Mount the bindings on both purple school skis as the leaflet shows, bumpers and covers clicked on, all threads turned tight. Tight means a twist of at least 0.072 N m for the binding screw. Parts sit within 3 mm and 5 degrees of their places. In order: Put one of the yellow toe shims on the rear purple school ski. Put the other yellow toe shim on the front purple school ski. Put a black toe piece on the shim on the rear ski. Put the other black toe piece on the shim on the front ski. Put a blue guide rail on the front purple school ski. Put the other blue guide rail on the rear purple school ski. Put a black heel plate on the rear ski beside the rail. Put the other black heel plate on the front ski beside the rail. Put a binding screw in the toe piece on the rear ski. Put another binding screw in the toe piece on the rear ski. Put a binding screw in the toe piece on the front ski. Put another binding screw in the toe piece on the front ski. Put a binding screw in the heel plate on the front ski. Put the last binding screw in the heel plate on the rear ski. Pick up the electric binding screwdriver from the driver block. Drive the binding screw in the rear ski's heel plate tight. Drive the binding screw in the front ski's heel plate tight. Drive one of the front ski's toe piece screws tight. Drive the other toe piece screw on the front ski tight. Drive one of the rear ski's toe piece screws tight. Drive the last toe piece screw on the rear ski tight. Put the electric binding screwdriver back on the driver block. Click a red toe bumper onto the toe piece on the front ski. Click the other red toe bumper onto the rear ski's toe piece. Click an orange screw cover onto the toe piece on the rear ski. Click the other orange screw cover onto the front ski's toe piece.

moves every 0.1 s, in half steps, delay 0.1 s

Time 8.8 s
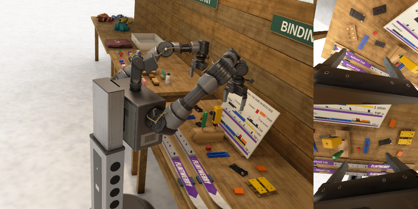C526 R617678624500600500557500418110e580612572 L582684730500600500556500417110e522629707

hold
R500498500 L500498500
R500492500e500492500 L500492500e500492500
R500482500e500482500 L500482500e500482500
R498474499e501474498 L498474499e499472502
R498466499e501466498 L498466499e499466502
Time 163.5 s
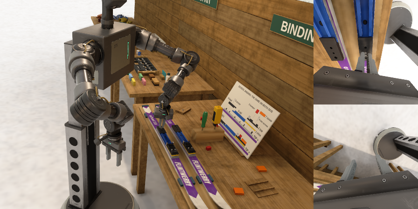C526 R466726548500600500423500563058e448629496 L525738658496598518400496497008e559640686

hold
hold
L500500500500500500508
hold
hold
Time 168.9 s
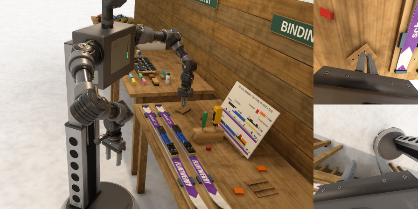C526 R465726548500600500423500563058e448629496 L566739741500600500400500497007e538626773

L475486385
L473486377e550510439
L471486376e555510426
L473486377
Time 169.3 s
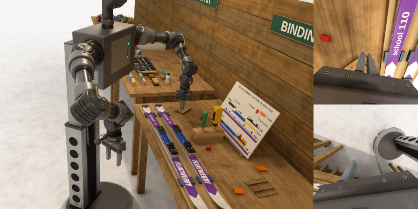C526 R466726548500600500423500563058e448629496 L561736718500600500400500498007e547628761

L474486375
L473484373
L472484374
L473486377e541510383
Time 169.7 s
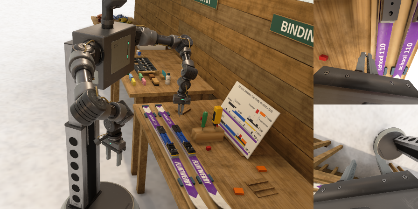C526 R466726548500600500423500563058e448629496 L556734696500600500400500497007e555631747

L475488381e535506381
L479492397
L484500421
L489512452
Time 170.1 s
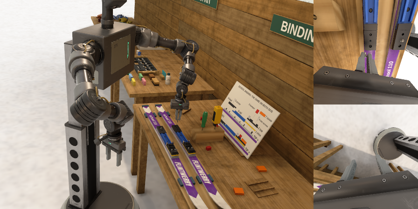C526 R466726548500600500423500563058e448629496 L550731669500600500400500497007e563633720

L495520481
L499516495
hold
hold
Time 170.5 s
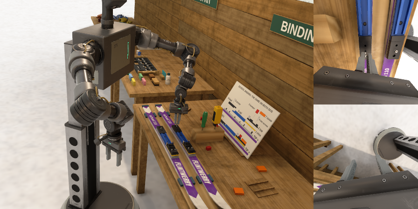C526 R466726548500600500423500563058e448629496 L549734665500600500400500497007e562636717

hold
L500500500501500503500
L501500498502500508500
L502500497503500511500
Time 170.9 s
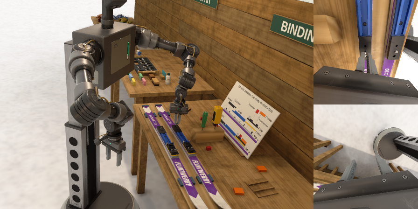C526 R466726548500600500423500563058e448629496 L549734665498600500400498497007e562636716

hold
L501504498
L500508500
L499512502
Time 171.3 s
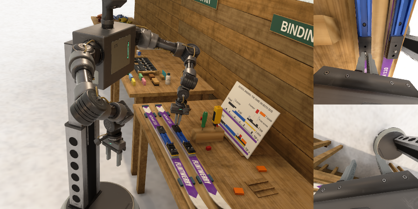C526 R466726548500600500423500563058e448629496 L550735664494600501400494497007e562636715

L499512502
L500512500
L500512500
L500512500
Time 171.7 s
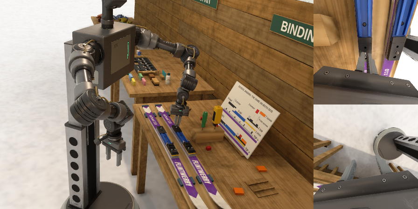C526 R466726548500600500423500563058e448629496 L550737664494600501400494497007e562637715

hold
hold
L500500500
hold
hold
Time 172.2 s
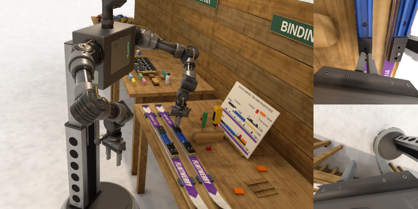C526 R466726548500600500423500563058e448629496 L550739664494600501400494497007e562639715

L500500500500500500508
hold
hold
hold
hold
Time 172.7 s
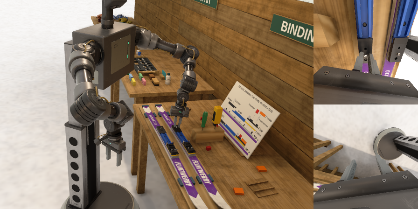C526 R466726548500600500423500563058e448629496 L550739664494600501400494497015e562639715

hold
L500482500500504500500
L503460499500510500540
L512430495498524499540e513444501
L522408494498542499540e516424500
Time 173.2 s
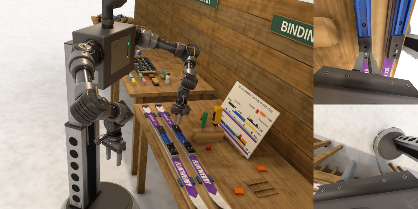C526 R466726548500600500423500563058e448629496 L551731664495600501400495506018e563633715

L540394491497556498540e514416504
L559394491497566498535e510414506
L580400491497572498500e509416501
L592412494498572499500e505422499
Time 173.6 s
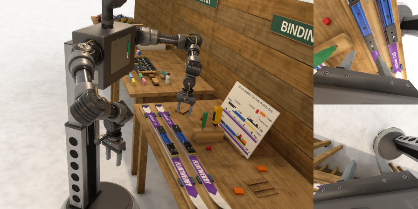C526 R465726548500600500423500563058e448629496 L562710662497600501412497548067e565616716

L606422497498572499500e502430497
L613436502497568498500
L620450506498564496500
L620462508499556497500
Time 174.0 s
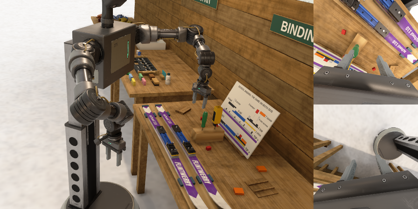C526 R466726548500600500423500563058e448628496 L584696662498600500444499583067e565604714

L619474510499546497500
L610486511499538497500
L582502511499526497500
L554510506499518497500
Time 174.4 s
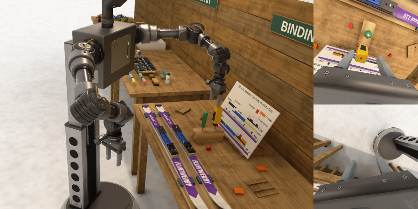C526 R466726548500600500423500563058e448628496 L606693664499600500469500595067e566602705

L525510505
L508504502
hold
hold
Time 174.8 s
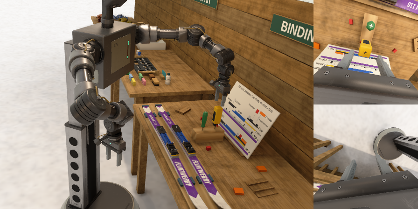C526 R466726548500600500423500563058e448628496 L609694665500600500472500596067e566603703

hold
L501520498
L502542497
L502566497
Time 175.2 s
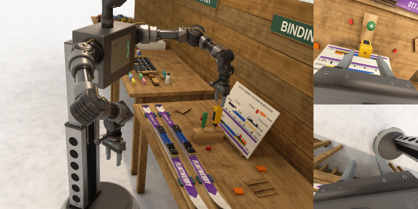C526 R465726548500600500423500563058e448628496 L609698664500600500472500596067e566606702

L503580499
L500582500
L500576500
L500558500
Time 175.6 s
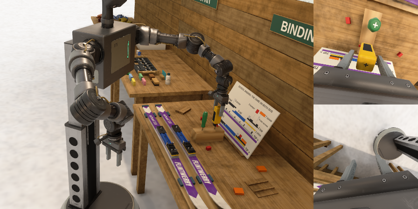C526 R466726548500600500423500563058e448628496 L609714664500600500472500596067e565617698

L500540500
L500518500
hold
hold
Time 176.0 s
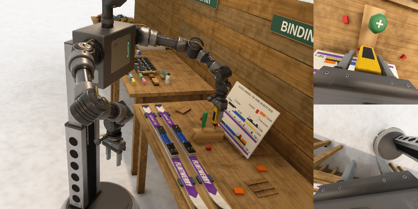C526 R466726548500600500423500563058e448628496 L609719664500600500472500596067e565621696

L500498500500500500460
L500498500500500500460
L500500500500500500460
L500500500500500500460
L500500500500500500460
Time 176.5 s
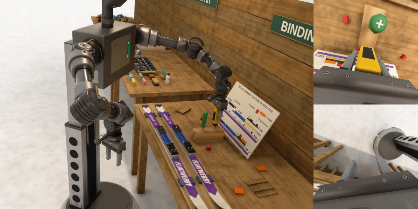C526 R466726548500600500423500563058e448628496 L609719664500600500472500596042e565621696

L499500497500500500490
L499500497500500500490
L500500500498500499490
L500500500498500499500
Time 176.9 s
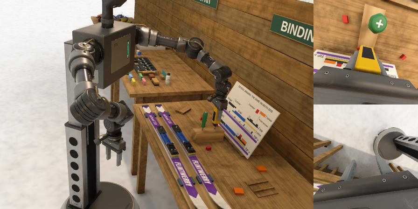C526 R466726548500600500423500563058e448628496 L609719664500600501472499596042e565621696

hold
hold
hold
hold
L501482498
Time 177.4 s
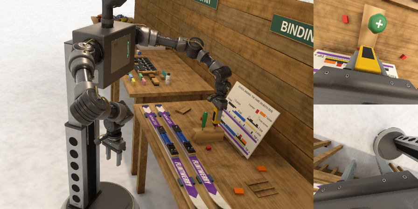C526 R466726548500600500423500563058e448628496 L609719664500600500472500596042e565621696

L501462498
L501430498e506442517
L498410499
L497404501
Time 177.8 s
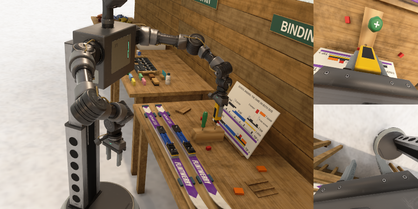C526 R466726548500600500423500563058e448629496 L610708664500600500472500596042e566612699

L497416505
L487432518
L472442532
L446442545
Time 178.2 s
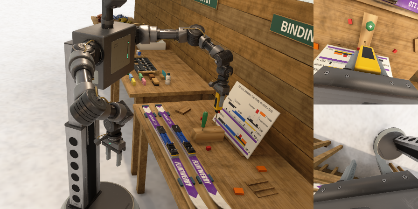C526 R466726548500600500423500563058e448629496 L607693667501600500472500596042e566601708

L418444549
L392458538
L376478522
L373502502e490496541
